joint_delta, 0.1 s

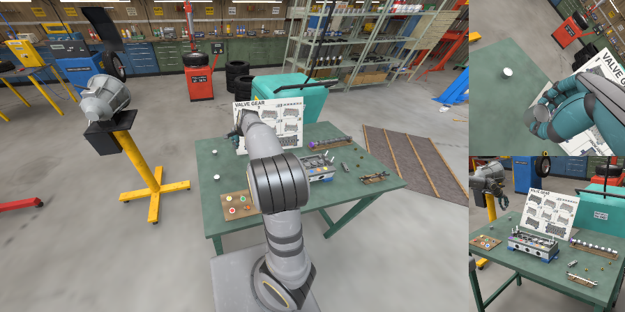R joints -34 16 -42 97 23 35 -19, 560 -5 188, 1 0 -100, 100 0 1, 22, tips 12 22 104, 20 57 105, 5 56 105. Torso joints 536. Base. Camera 19 139 652, 70 -18 -70, -24 -97 0

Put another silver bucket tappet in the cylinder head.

R570428491569522506381485t501515496i499493498m500492497 B500500500
